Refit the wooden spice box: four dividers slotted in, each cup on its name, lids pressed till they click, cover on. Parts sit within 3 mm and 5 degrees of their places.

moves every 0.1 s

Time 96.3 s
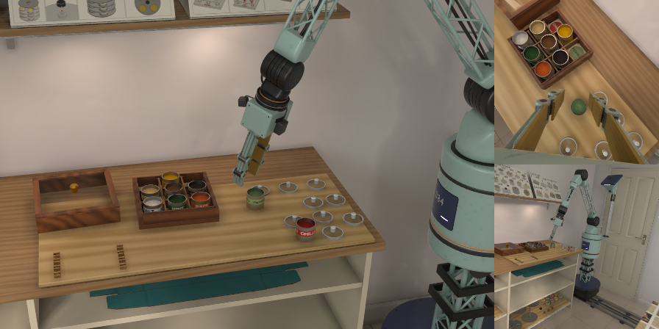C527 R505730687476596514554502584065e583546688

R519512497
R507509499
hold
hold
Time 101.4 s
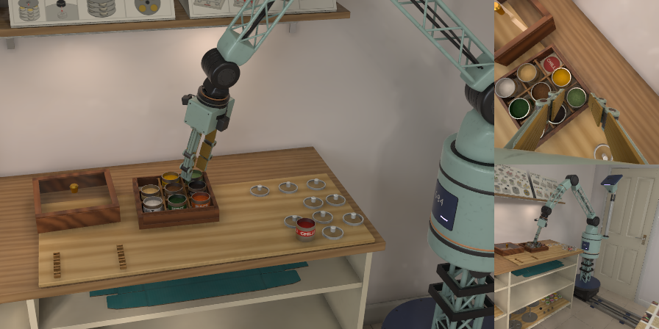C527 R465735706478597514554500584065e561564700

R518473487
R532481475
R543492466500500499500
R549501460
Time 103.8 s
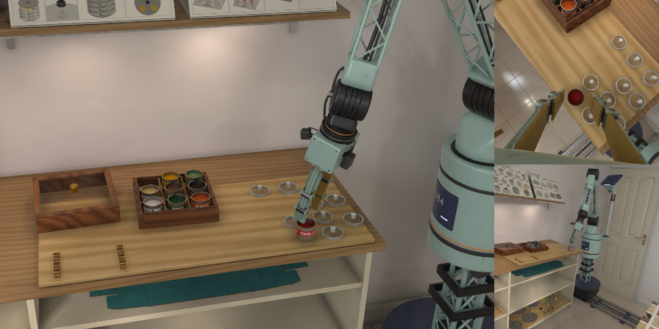C527 R543733647478597514554500584065e600542660

R500509500
R500517500
R500521499
R501517500500500500475
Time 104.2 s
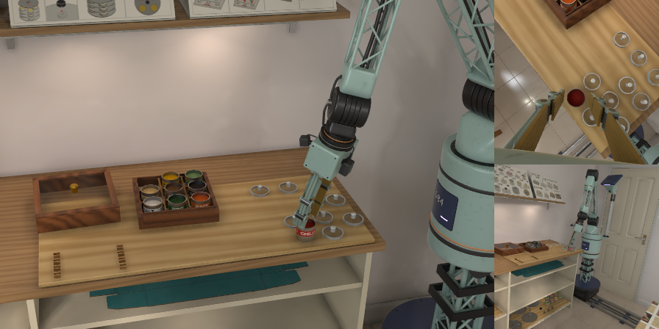C527 R543739647479597514554500584065e595546657

R500510500
R499505500
hold
hold
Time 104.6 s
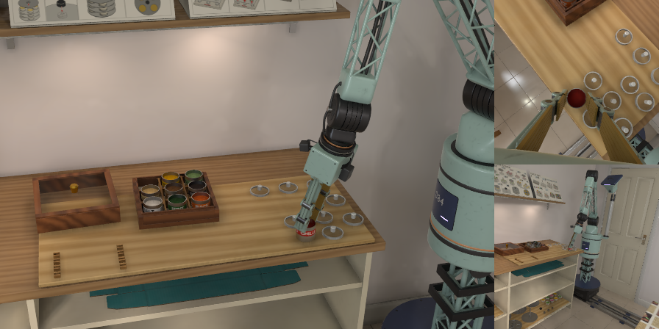C527 R543742647478597514554500584050e593548655

hold
hold
hold
hold
R498492501
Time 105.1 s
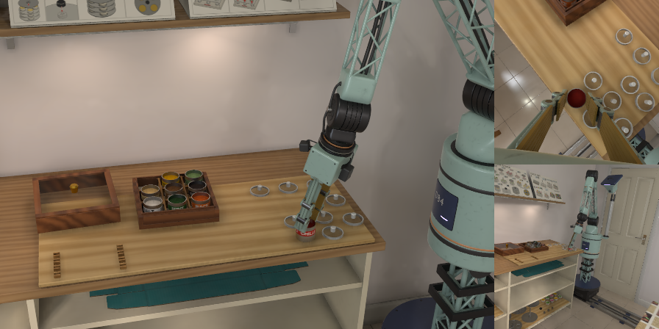C527 R543742647479597514554500584050e593548655

R493483503
R478475511
R461474519
R447478527
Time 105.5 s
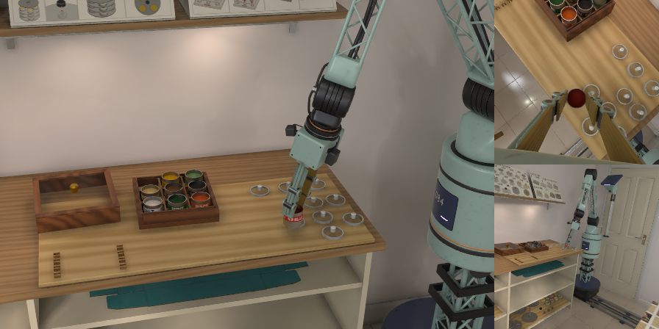C527 R532732652480597513554500584050e595544663

R440484530
R436488531501500502500
R436488531
R436487531
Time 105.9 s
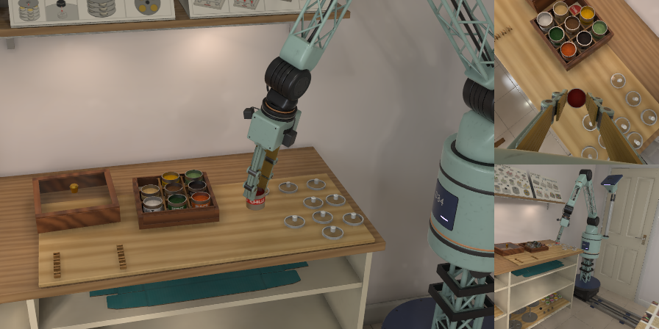C527 R506726664481597513555500584050e586546675

R436488532
R436489532
R435489532
R436489531
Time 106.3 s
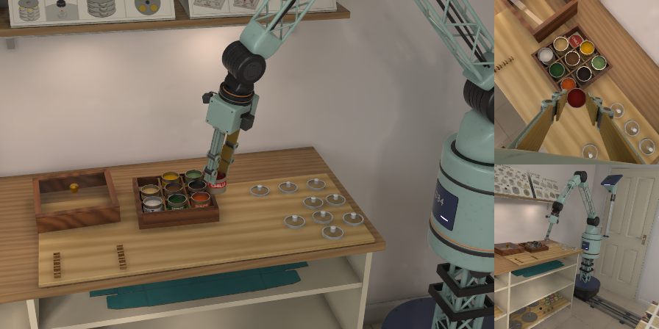C527 R479722677481597513554500584050e576552684

R436489531
R437489532
R436490532
R436492531
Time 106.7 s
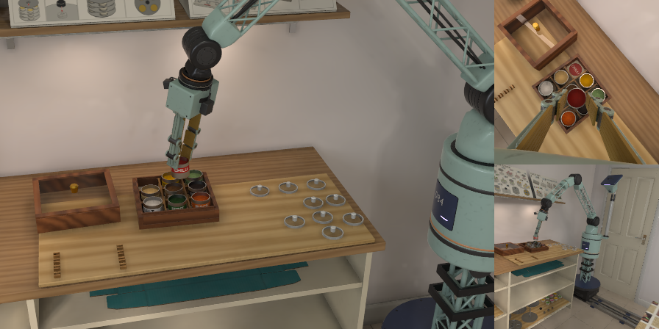C527 R453717689481597513554500584049e564562691

R438496530
R448508526
R461519520
R477523511
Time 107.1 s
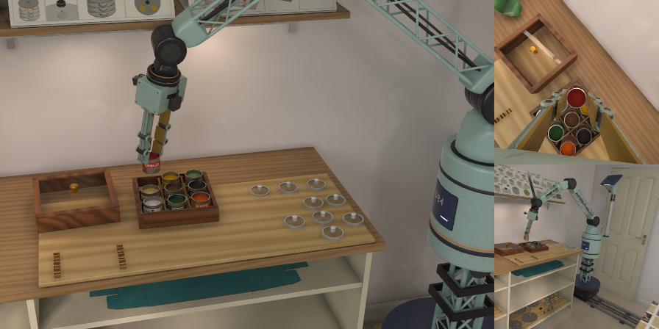C527 R433721699481597513554500584050e551576697

R491519504
R499510500
hold
hold
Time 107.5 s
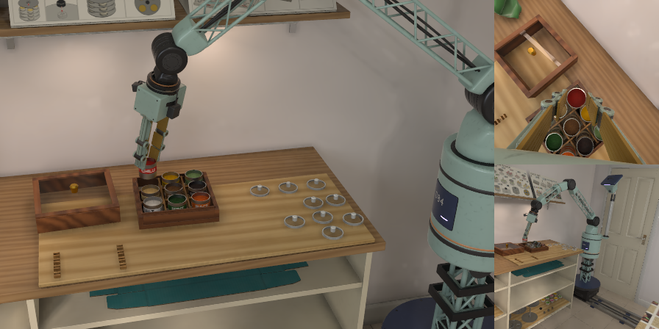C527 R432725699478597514554500584049e549578697

hold
hold
R499509500
R499519500
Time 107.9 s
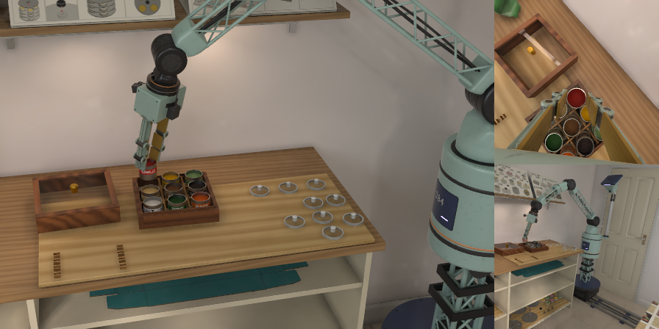C527 R432725699478597514554500584049e548579697

R499529501
R500530500
R500523500
R500514500500500500515
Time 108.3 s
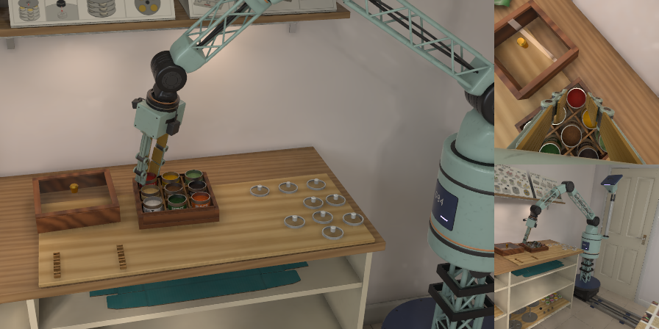C527 R432738699479597514554500584049e544585696

R501505500
R500501500
hold
hold
hold
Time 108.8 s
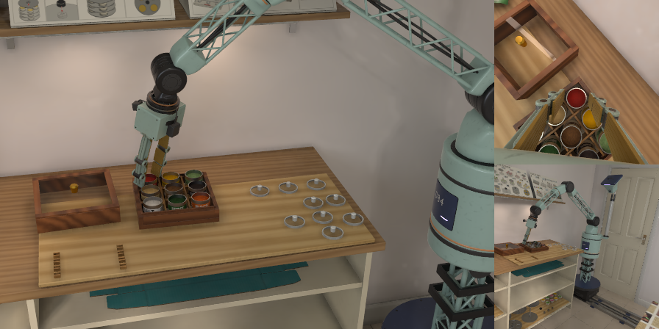C527 R432738699479597514555500584065e544586696

R501491500
R505481500
R519471502
R536471503499500499467
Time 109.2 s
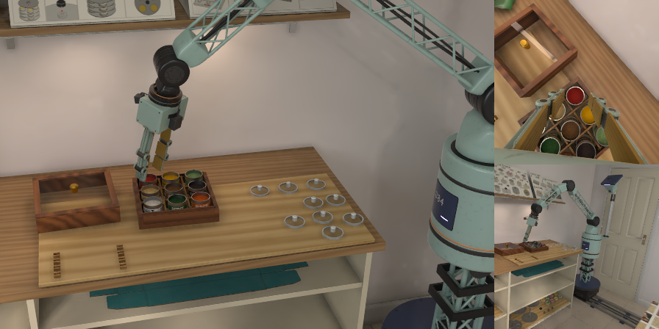C527 R435732699478597514554500584065e548580697

R553482505498500497500
R565497506498500495500
R571510506497500494500
R573511506497500494500
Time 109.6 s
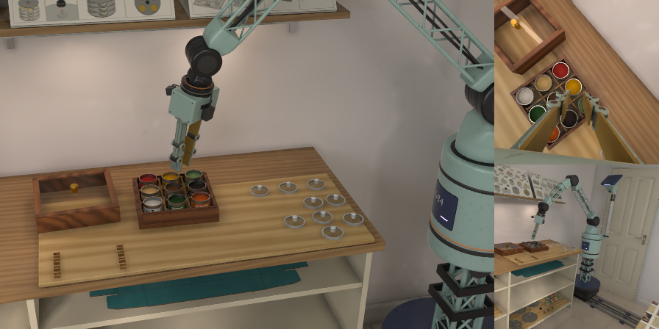C527 R456728702480597512554501584034e561564699

R573511507497500493500
R573513507497500492500
R572513507497501492500
R571513507497501493500
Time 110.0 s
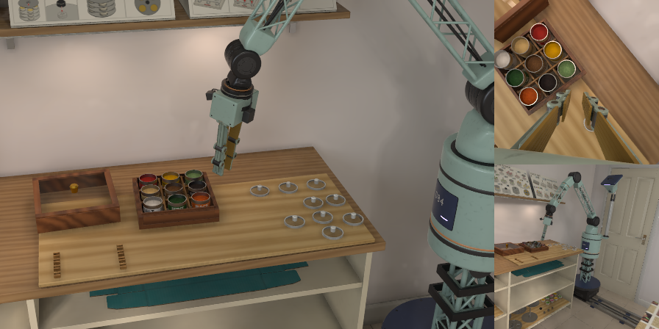C527 R489733705486599507554502584032e570554703

R563513505498500493500
R553513505498500494500
R535513503
R520511503
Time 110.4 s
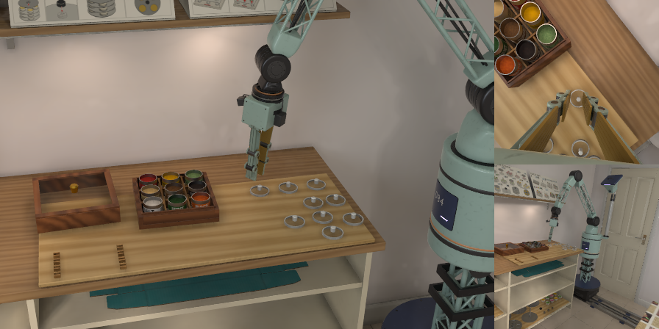C527 R510738707489599505554502584032e575550705

R508508501500500496500
hold
hold
hold
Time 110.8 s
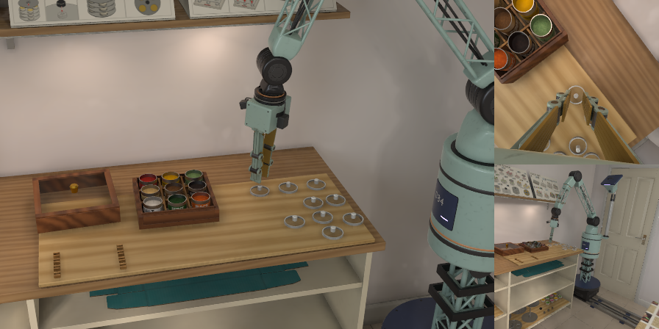C527 R513740707493600505554500584032e574551705

hold
R500509500
R500518499
R500522499
